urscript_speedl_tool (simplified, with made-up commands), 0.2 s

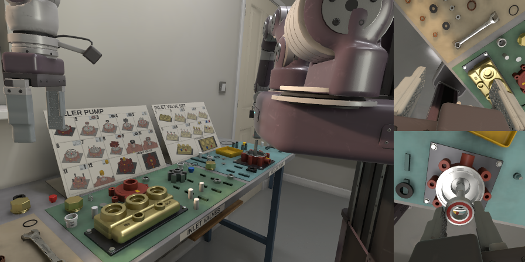R 305 233 1126, 0 100 0, 24 0 97, 41. L -267 92 409, 0 100 0, -10 0 100, 94. Base. Camera 378, 1 20 98, 100 -5 0

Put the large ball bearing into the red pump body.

right: speedl(in_tool([-0.006, 0.013, 0.039, 0.00, 0.00, 0.00]), a=5)
right: rq_move(251)
left: speedl(in_tool([0.000, 0.000, 0.000, 0.00, 0.00, 0.00]), a=5)
left: rq_move(0)
set_base([0.000, 0.000, 0.00])
